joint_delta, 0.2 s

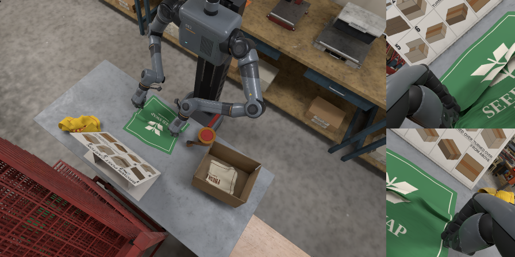R joints -7 34 -39 117 -10 -65 56, 459 -169 37, 3 1 -100, 100 -9 3, 0, tips 15 42 124, 24 48 124, 6 47 125, -13 48 121. L joints 37 54 -84 116 3 -63 92, 475 98 38, 2 0 -100, -100 7 -2, 0, tips 15 -38 123, 23 -44 123, 6 -49 125, -13 -48 121. Torso joints 737. Base. Camera 907 447 1299, -37 -19 -91, -58 81 7

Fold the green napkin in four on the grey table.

R504503506516510483492500t502501500i500503501m500504500r500504500 L505508507518512490493500t505477490i499511495m500509495r500500500 B500500500
